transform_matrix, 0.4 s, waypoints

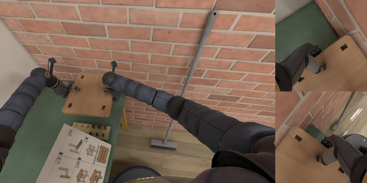R 608 39 131, 41 58 -70, -5 -76 -65, 39, tips 15 23 124, 21 83 125, 4 72 126, -12 72 121, -28 77 109. L 674 237 131, -1 -72 -70, -41 -63 66, 38, tips 16 -24 124, 21 -82 125, 4 -71 126, -13 -71 122, -28 -76 109. Base. Head -14 54. Camera 123 -17 760, 58 -14 -81, -24 -97 0
right matrix: 0.911 -0.049 0.410 0.608 -0.302 -0.757 0.579 0.039 0.282 -0.651 -0.705 0.131; gripper: 0.039; thumb: 0.015 0.023 0.124; index: 0.021 0.083 0.125; middle: 0.004 0.072 0.126; ring: -0.012 0.072 0.121; little: -0.028 0.077 0.109
left matrix: 0.913 -0.407 -0.014 0.674 -0.294 -0.634 -0.715 0.237 0.283 0.657 -0.699 0.131; gripper: 0.038; thumb: 0.016 -0.024 0.124; index: 0.021 -0.082 0.125; middle: 0.004 -0.071 0.126; ring: -0.013 -0.071 0.122; little: -0.028 -0.076 0.109
base: 0.000 0.000 0.000
head: -0.238 0.935

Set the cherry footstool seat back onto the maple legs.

right matrix: 0.912 -0.054 0.407 0.607 -0.298 -0.769 0.566 0.039 0.282 -0.637 -0.717 0.171; gripper: 0.024; thumb: 0.014 0.042 0.119; index: 0.021 0.072 0.125; middle: 0.004 0.063 0.123; ring: -0.012 0.069 0.121; little: -0.027 0.076 0.109
left matrix: 0.912 -0.410 -0.010 0.673 -0.299 -0.647 -0.702 0.236 0.281 0.643 -0.713 0.171; gripper: 0.023; thumb: 0.015 -0.042 0.120; index: 0.021 -0.070 0.124; middle: 0.004 -0.064 0.123; ring: -0.013 -0.068 0.121; little: -0.028 -0.074 0.109
